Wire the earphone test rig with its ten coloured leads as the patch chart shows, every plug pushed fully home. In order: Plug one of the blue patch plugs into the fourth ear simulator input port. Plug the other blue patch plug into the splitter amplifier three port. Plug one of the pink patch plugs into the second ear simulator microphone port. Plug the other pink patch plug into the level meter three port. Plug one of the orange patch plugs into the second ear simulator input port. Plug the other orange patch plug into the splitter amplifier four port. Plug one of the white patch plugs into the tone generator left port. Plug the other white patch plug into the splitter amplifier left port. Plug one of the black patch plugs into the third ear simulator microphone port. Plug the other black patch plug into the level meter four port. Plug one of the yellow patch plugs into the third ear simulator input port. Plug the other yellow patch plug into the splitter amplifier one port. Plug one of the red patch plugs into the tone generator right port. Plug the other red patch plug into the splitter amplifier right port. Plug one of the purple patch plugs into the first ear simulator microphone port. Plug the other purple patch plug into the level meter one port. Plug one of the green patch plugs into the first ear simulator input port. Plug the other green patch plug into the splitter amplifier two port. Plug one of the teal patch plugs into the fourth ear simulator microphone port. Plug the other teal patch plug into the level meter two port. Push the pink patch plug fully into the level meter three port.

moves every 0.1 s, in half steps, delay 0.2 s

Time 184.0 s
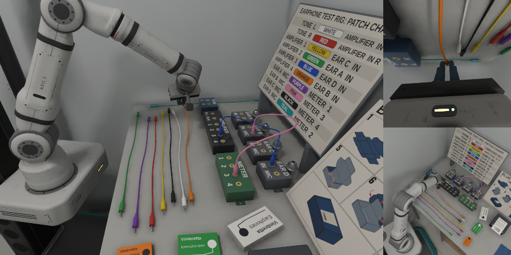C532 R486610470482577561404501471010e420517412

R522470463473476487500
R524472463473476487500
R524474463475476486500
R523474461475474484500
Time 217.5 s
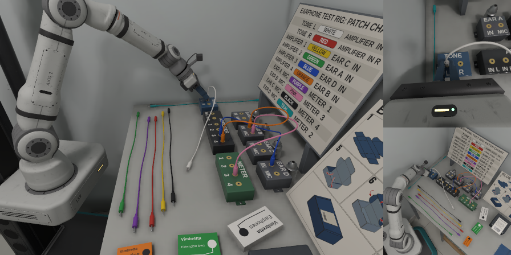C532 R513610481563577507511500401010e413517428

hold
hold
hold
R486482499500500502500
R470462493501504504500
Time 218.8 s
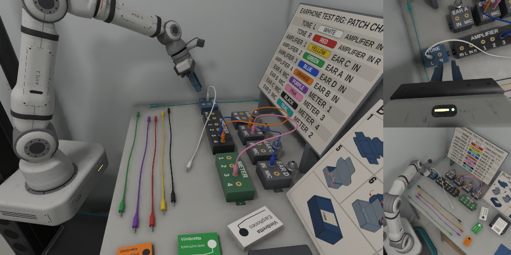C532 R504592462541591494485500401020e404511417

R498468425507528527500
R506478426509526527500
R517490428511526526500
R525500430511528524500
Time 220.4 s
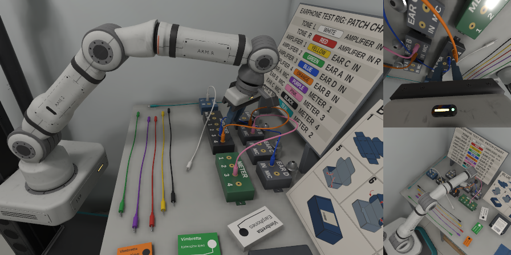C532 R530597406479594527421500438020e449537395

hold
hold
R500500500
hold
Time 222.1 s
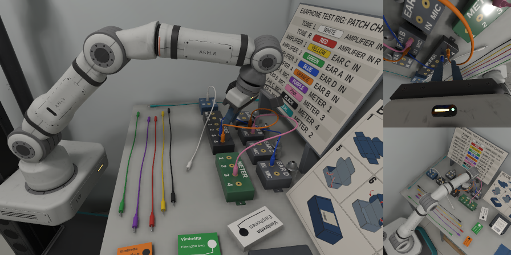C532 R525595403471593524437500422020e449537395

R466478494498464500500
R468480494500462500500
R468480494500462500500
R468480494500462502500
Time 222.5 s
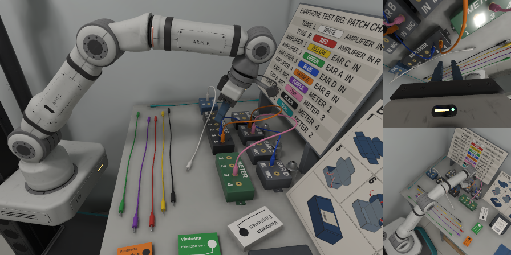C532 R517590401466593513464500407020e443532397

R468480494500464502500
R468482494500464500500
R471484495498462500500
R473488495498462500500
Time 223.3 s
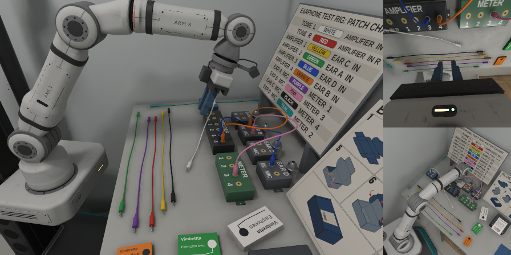C532 R504583399464593493520500402020e431523401

R484504493500462500500
R485504495498464500500
R487508496498464500500
R489512496500462500500
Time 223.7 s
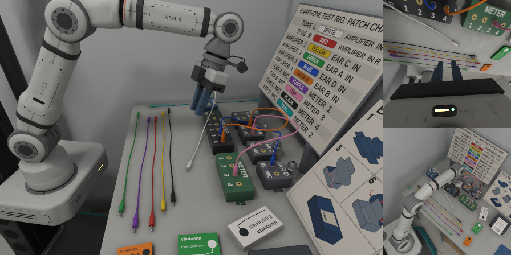C532 R501583398467593484543500410020e427520402

R491516494500462500500
R493518495500462500500
R495520495500462500500
R497524494500464500500
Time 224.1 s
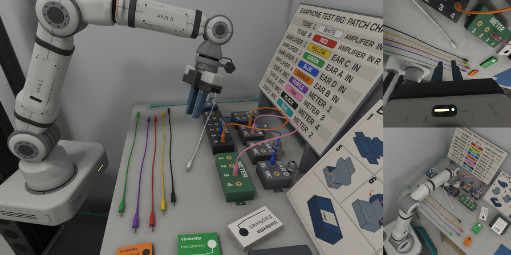C532 R498586397473593475567500426020e422517403

R499526494500464500500
R501530496500464500500
R504530497500464500500
R504530497500468500500
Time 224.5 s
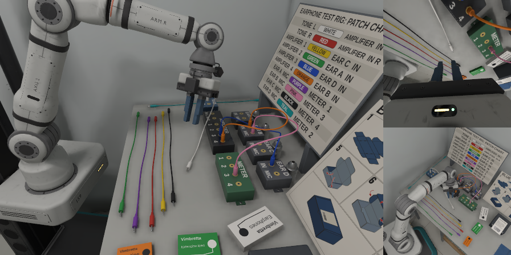C532 R498592395481593468587500450020e418515404

R504524497500476500500
R504516497500484500500
R502508498500490500500
hold
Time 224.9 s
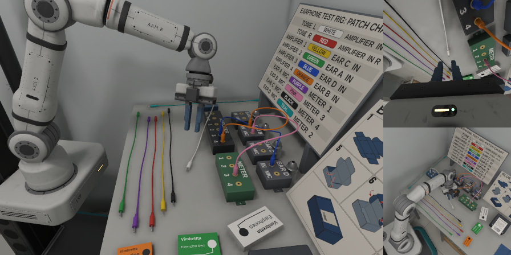C532 R499598395489593465595500469020e417515405

hold
hold
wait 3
R500512498492500501500
R499526494484500503500
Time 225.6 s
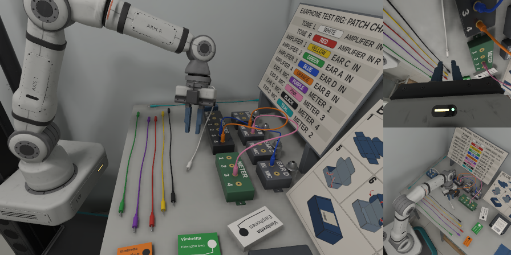C532 R499598395490593464596500472020e417515405

R498542490477500506500
R495552485473500509500
R494562479479500506500
R492562471487500505500
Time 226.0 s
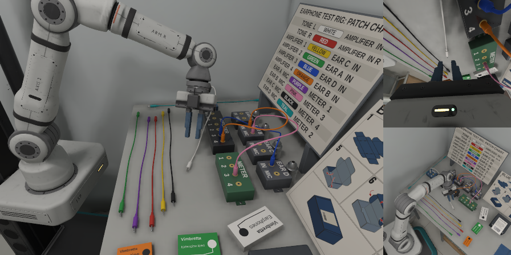C532 R498605393487587452596500472020e423518407

R490552469
R493542475498500500500
R495530483
R497522493
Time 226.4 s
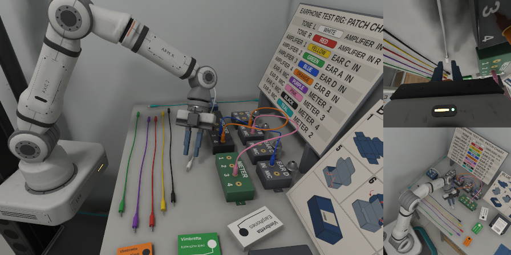C532 R497617388484582445596500472020e427520407

R500512498
hold
R500502498500500500480
hold
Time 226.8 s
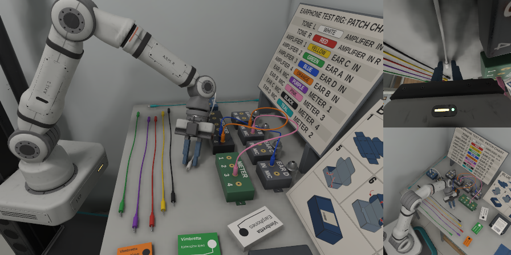C532 R496621385484582445596500472020e429521407

hold
R498502500
hold
hold
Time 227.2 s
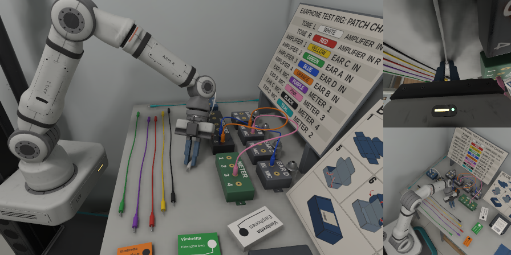C532 R496621385484582445596500472010e429521407

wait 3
R499480506506504499500
R500456512511506496500
R499438518521508492500
R495438525529512491500
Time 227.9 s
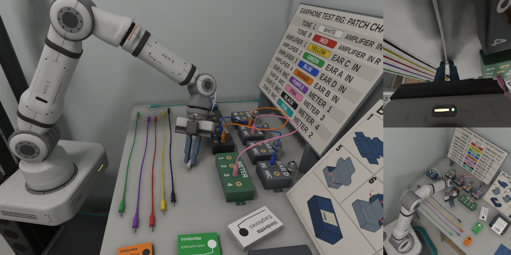C532 R496619386484583447596500470010e428521406

R482446536533514490500
R474454546532514488500
R467460551534516485500
R463466554534516484500
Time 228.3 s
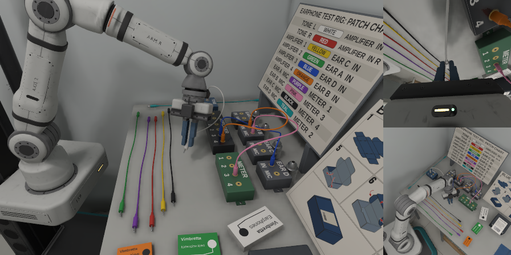C532 R493605394488595470592500461010e414514403

R464470556534514484500
R468470557532514484500
R478474555532514484500
R488478555531514482500
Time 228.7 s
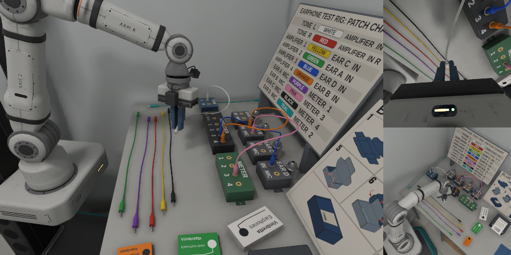C532 R486598406498600494587499451010e399509402

R500482555531516480500
R510484555530516478500
R521488555530514478500
R530490553528514478500
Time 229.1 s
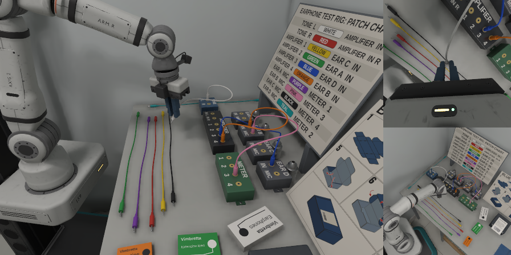C532 R485594418513598516580499441010e389507401

R541492553528514476500
R547496554528514474500
R551498554528514474500
R553500553528514474500
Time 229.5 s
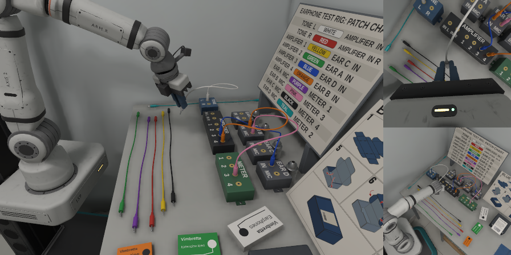C532 R492592428529590532574500433010e387506401

R555500555525514473500
R555500555523514471500
R548504548521512474500
R542506541520512476500
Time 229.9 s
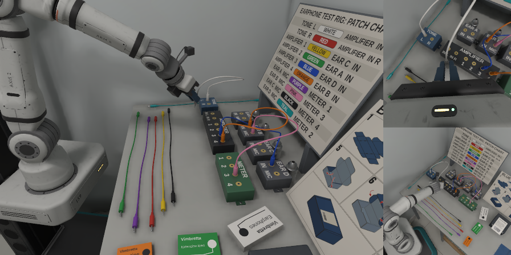C532 R503592440549575544567500425010e390507402

R539520533517510481500
R536534528512508486500
R532542520506504491500
R528538517
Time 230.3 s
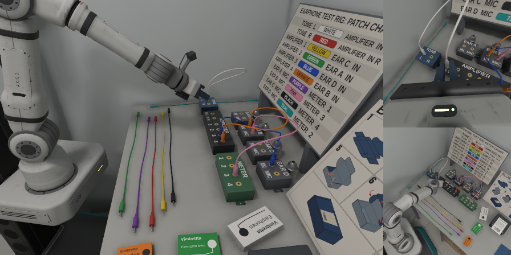C532 R513597448564560548560500420010e399509405

R519524513
R507510507
hold
hold
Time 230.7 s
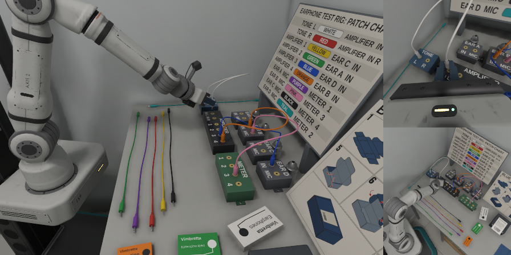C532 R517602451565558548559500419010e406511406

hold
hold
hold
hold
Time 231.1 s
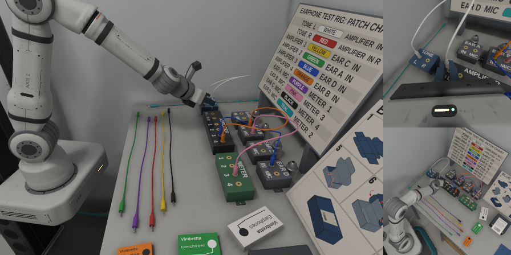C532 R517602451566558548559500419010e406511406

hold
R501506496
R503514493
R501516496
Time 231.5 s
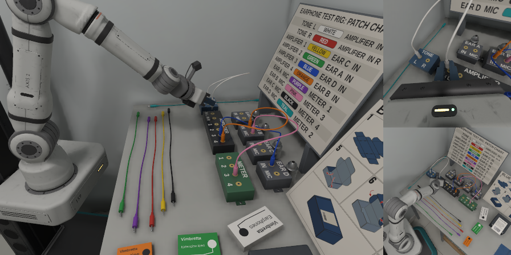C532 R517602451566558548559500419010e406511406

R500514498
R500514500
R500514500
R500510500
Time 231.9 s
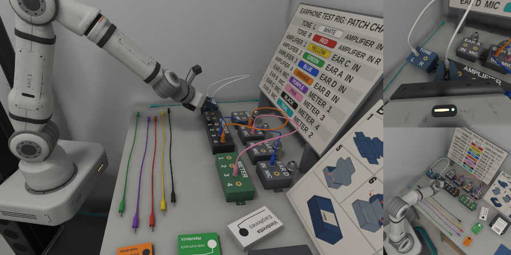C532 R517606450566558548559500419010e409512407

hold
R500504500
hold
R500504500
R500510500
R500516500
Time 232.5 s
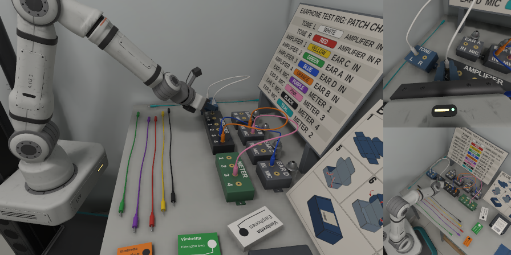C532 R517607450566558548559500419010e409512407

R500522500
R500524500
R500528500
R500532500
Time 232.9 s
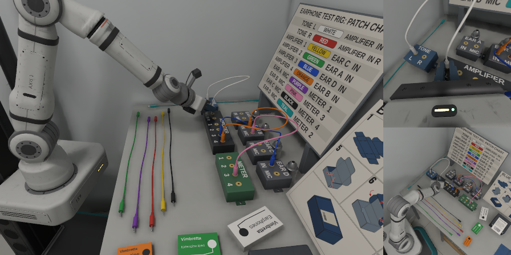C532 R517608450566557549559500420010e411512407

R500524500
hold
hold
R500512500
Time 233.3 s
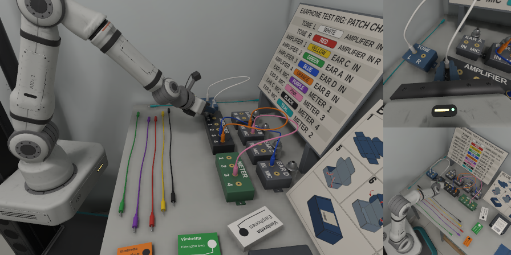C532 R517610450567556549559500420010e412513407

R500504500
R500502500
R500502500498502500510
hold
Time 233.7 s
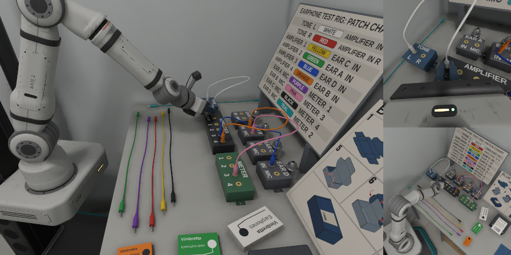C532 R517610450566557549559500420010e411513407

hold
hold
hold
hold
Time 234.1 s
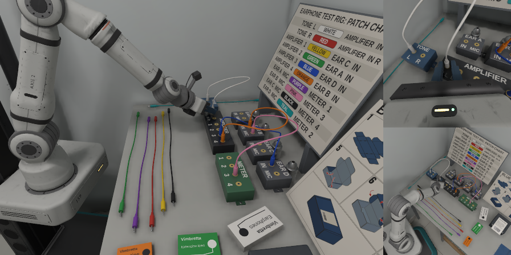C532 R517610450566557548559500419020e411513407

R482486491495498507500
R466474482492498512500
R466474484490500514500
R476484492489500516500
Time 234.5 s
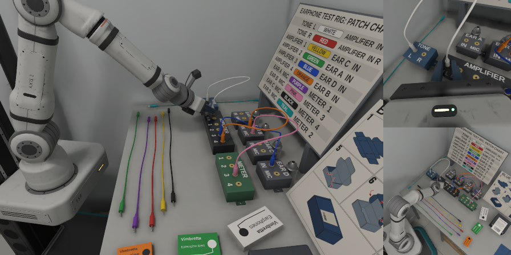C532 R515608449564561547559500420020e409512407

R482488499489500516500
R481486497488500514500
R483488497489500516500
R486492499489502516500
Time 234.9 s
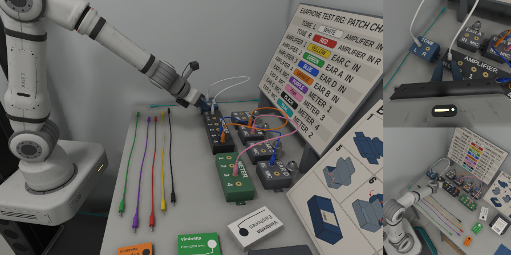C532 R510604447557570542559500420020e402509406

R486492503489502516500
R484492503487500517500
R480490504484504521500
R477488506481510528500
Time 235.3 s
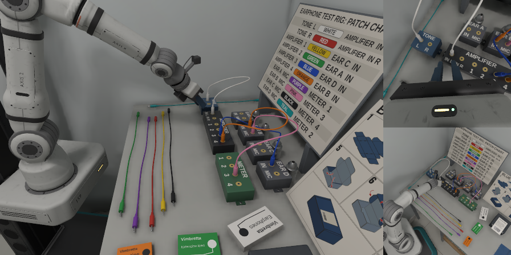C532 R506602448547581535559500419020e399509406

R476490504481516530500
R480494502483522528500
R480496504484526525500
R481498506486526525500
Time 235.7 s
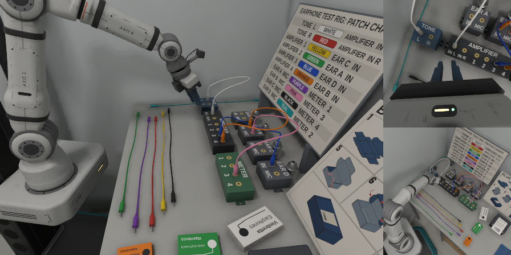C532 R502600449534592521552500415020e400509408

R483500505490528524500
R485502505492530522500
R485504505494530522500
R485502505496532521500
